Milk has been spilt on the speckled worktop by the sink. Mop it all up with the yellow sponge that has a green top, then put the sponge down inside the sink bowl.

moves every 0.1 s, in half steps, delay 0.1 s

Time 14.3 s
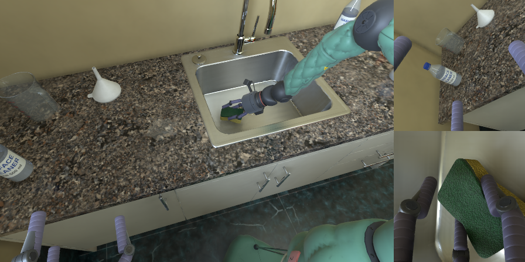C557 R532684394429567519554537575053e594563351 L456576261466517592590536527102e514496166

R499520506
hold
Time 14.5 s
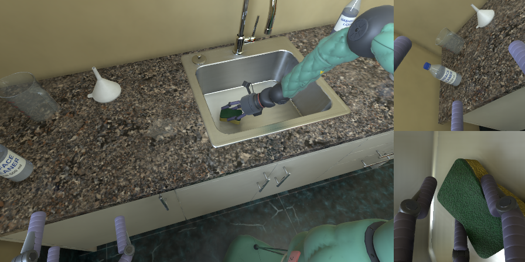C557 R531687395429568519555537575053e593567351 L456576261466517592590536527102e514496166

hold
hold
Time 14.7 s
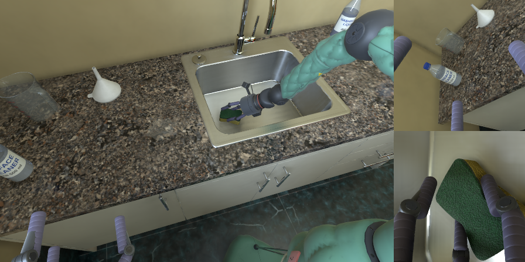C557 R531688396429567519555536575053e593568352 L456576261466517592590536527102e514496166

hold
R499498498500500500540
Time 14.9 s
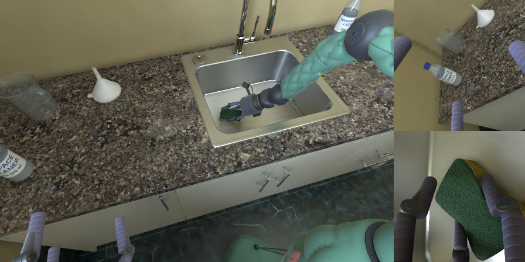C557 R531689396429568519555536575053e593568352 L456576261466517592590536527102e514496166

R500498497500500500540
R500498497500500500540
